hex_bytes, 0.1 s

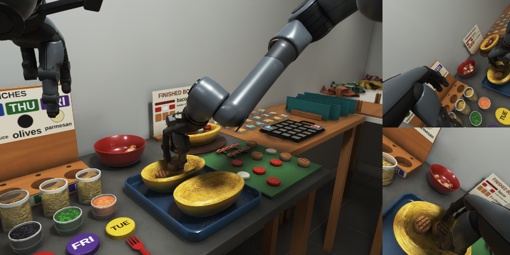R -39 319 691, -1 100 2, -55 -3 83, 18, tips 16 23 123, 25 69 125, 6 45 63, -14 43 56. L -214 93 446, -6 98 16, 29 17 -94, 75, tips 17 -1 124, 28 -93 125, 6 -92 125, -13 -40 66. Base. Camera 392, 0 31 95, 100 -1 0

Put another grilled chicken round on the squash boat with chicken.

7FB7FB832800800800F8E80080080080080080080080080080080080080080080080080080037E800800800800800800800800800800800800800800800
